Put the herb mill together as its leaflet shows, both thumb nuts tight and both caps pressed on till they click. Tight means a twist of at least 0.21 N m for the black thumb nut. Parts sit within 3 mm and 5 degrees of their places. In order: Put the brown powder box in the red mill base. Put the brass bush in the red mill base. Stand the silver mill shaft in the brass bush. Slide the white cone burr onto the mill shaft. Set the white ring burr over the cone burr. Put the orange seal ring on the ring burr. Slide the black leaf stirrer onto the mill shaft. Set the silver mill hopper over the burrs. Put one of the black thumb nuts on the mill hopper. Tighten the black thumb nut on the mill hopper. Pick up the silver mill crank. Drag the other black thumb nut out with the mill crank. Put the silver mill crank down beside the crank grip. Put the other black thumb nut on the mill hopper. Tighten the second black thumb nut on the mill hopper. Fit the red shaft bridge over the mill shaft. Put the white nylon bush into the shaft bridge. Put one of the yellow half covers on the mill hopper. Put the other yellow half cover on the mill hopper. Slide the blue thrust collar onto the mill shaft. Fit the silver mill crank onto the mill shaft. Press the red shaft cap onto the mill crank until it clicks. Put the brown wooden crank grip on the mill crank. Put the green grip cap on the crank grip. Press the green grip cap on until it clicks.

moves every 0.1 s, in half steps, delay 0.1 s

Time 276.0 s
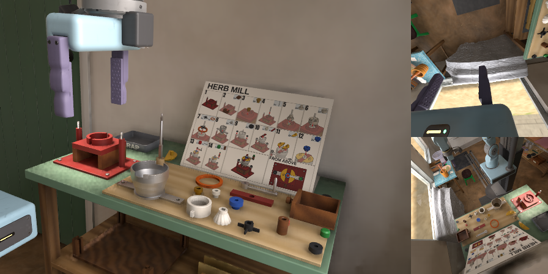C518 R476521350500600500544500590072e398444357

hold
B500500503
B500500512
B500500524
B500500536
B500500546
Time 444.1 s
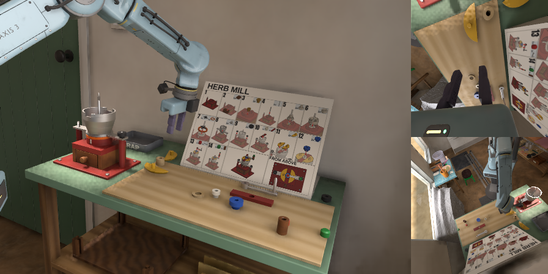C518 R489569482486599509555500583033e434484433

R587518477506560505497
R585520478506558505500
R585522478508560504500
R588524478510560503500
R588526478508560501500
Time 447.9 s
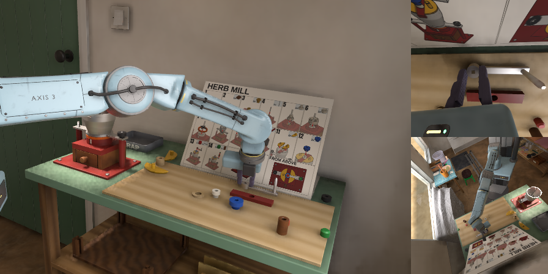C518 R541601469509594533596500472023e463532423

R498464497500494500500
R486456488500476500500
R478464476500458500500
R472474471500444500500
R469482468500438500500
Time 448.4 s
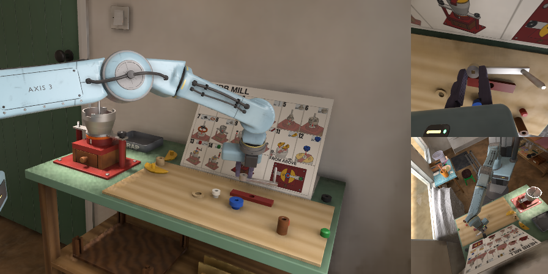C518 R538593465502594534600500494023e462524421

R472488468498436501500
R472490468498436501500
R473492470501436502500
R477492468501436502500
R481494470498438501500
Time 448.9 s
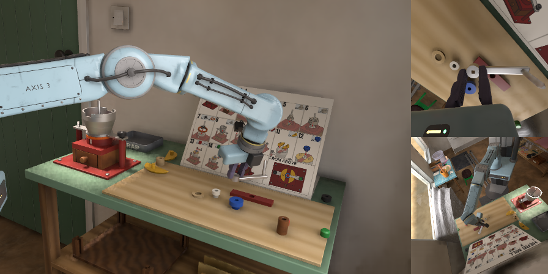C518 R530589456482594530585500552023e464520415

R482494471498436501500
R482494471500436500500
R486496471500438500500
R487496472500436500500
R490498473498436501500
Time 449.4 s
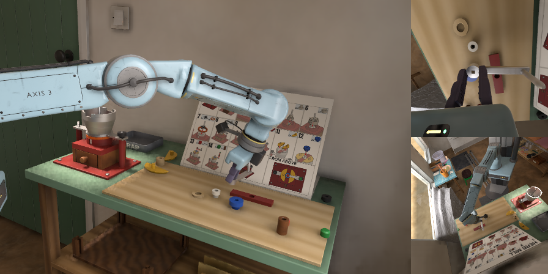C518 R525588448469594514541500591023e466524413

R490498473498438501500
R493500473500436500500
R496500474500438500500
R497500475500438500500
R500500476500436500500
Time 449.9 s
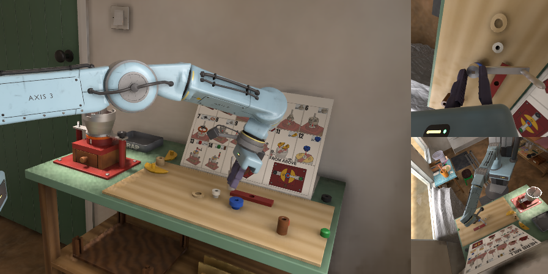C518 R524588441466594493482500598023e466526414

R502500476500438500500
R504504475500438500500
R505504476500436500500
R508504480500436500500
R509506481500438500500
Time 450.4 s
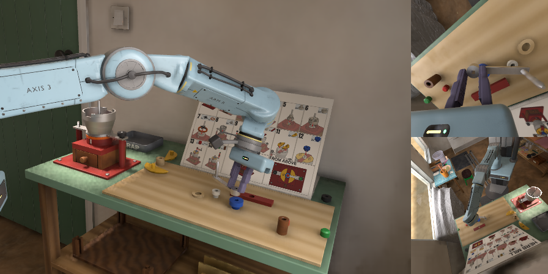C518 R524588434476594476428500570023e464521416

R512506482499438498500
R513508481499438498500
R515510484500438500500
R517510483500438500500
R518510484502438499500
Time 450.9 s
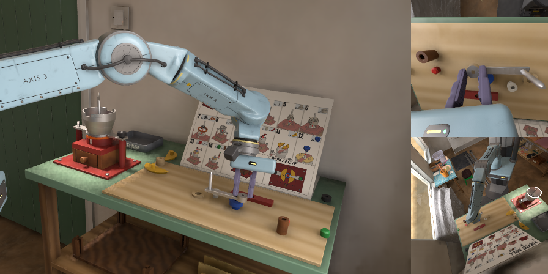C518 R528591430492594466403500523023e462513416

R519512486502438499500
R521514488500438500500
R520514490500442500500
R517510493500454500500
R514506495500470500500
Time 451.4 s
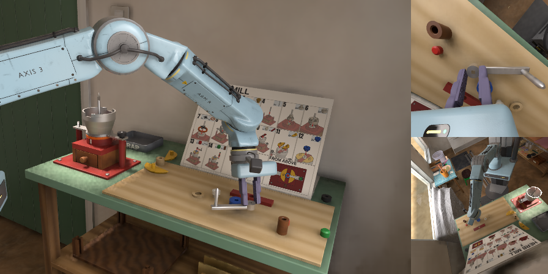C518 R533595426514594468408500461023e462507412

R506504498500484500500
hold
hold
hold
hold
R500510500501500502500
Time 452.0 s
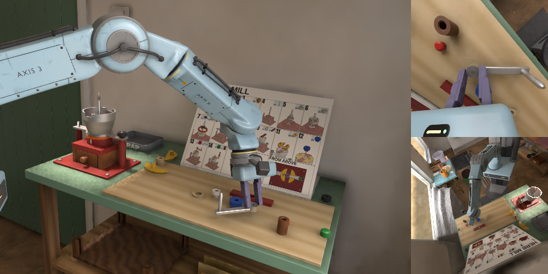C518 R535595426517594470413500451023e462506410

R500522500502500503500
R502524499
R502518499501500502500
R500514500
R500512500
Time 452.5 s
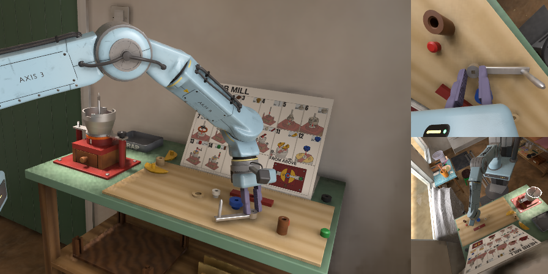C518 R535600425515595471413499451023e463510410

hold
hold
R500502500498500501515
R500502500498500501508
hold
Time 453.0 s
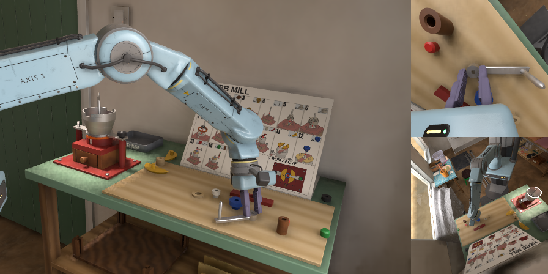C518 R535601426515594471413499451025e464511410

hold
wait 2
R498494497
R495484496
R496464498
R497450500
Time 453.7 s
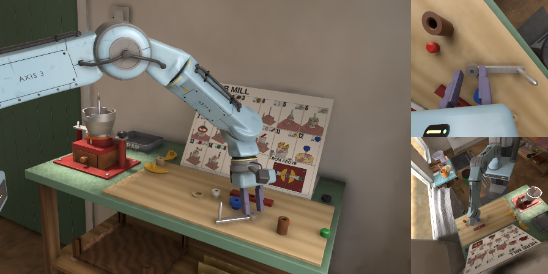C518 R534598425515594471413499451031e463509410

R499440498500498500500
R499440496494494499500
R495442489480480497500
R488448484468466496500
R486450481462458495500
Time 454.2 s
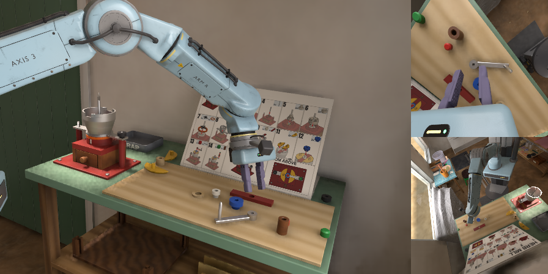C518 R533583423520591463419495442031e459499410

R488452479459456495500
R487450482458456496500
R485448486458454496500
R485448489459454498500
R484446492460454499487e455458516
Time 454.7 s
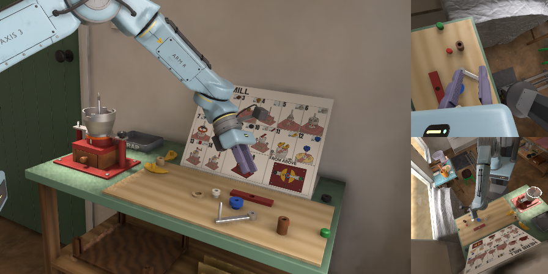C518 R529569418544571445448470420031e447487418

R484446495460456499500e455460513
R480448497460456502500
R476450500461456504500
R474452502461456504500
R471456504459454505500
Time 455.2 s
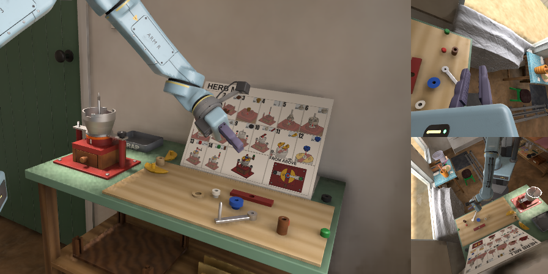C518 R524555417567551446485439422018e434475422

R466460507460454507500
R461466508461456508500
R457470509460456509500
R457474509461458508500
R459480508467462509500
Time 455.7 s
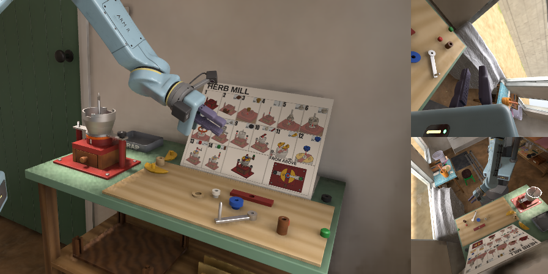C518 R513545420584539463519414452018e420465422

R467486506474470509500
R478490504482480506500
R490496503491490501500
hold
hold
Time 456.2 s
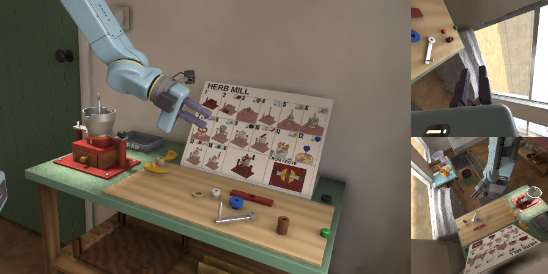C518 R507542421589537474531409473018e412459418

hold
R500502500
R500508500e503506498
R500520500e502520496
R502536499e500534497
R500546500e501544502
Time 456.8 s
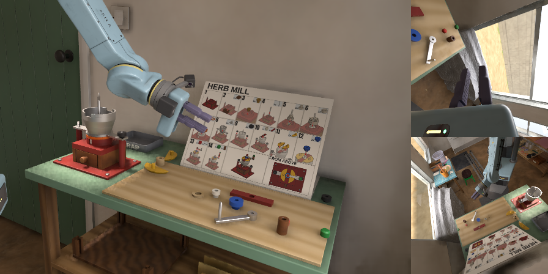C518 R507545421589538474531409473018e413461418

R500554500e505548506
R500550500e504546505
R500542500e500540500
R500536500e499538498
R500540500e499540498
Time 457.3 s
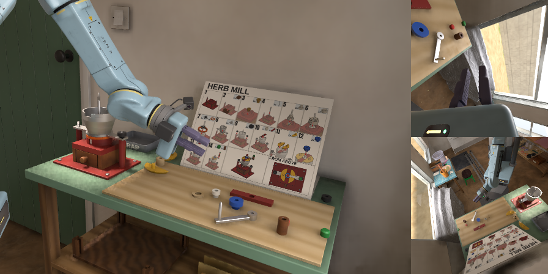C518 R507558421589537474531409473018e414473419

R500540500e499540498
R500540500e500540500
R500540500e500540500
R500536500e496538498
R500524500e493530493
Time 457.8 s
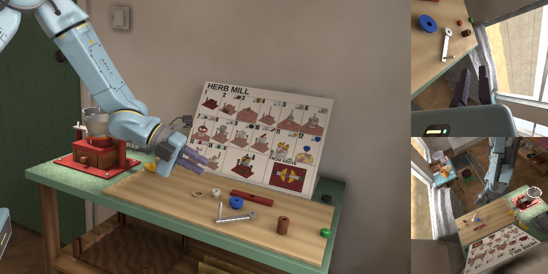C518 R507570421589538474531409473018e414484419

hold
R500502500
hold
hold
hold
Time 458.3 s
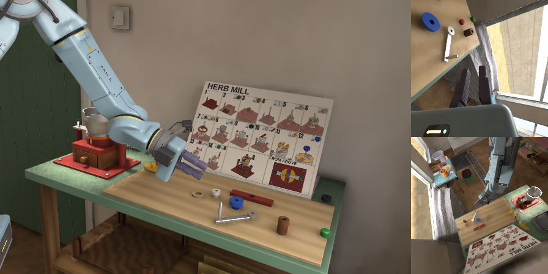C518 R507572421589537474530409473018e413488418

B499499500
B496495500
B489487500
B480478500
B472470500
B466463500
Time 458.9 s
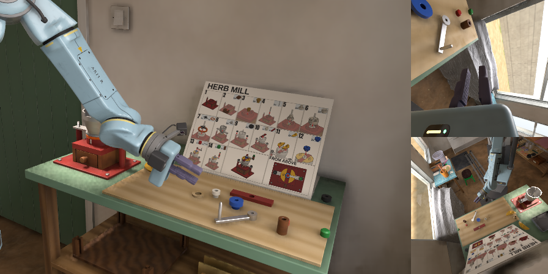C518 R504572415589537474531409473018e410488412

B461458499
B458455499
B458454500
B458454500
B459456500
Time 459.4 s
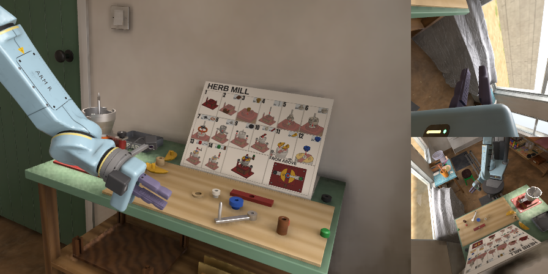C518 R488572383589537474531409473018e396488384

B463460500
B469466500
B475473499
B483481499
B491490500
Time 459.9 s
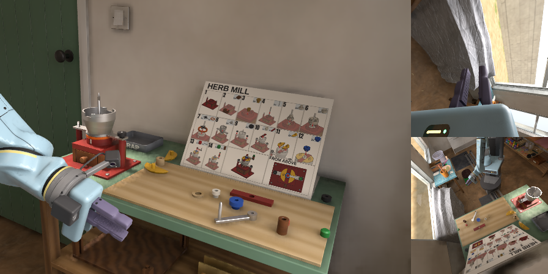C518 R477572361589537474530409473018e384488359

hold
hold
hold
hold
hold
R507502513509500499500
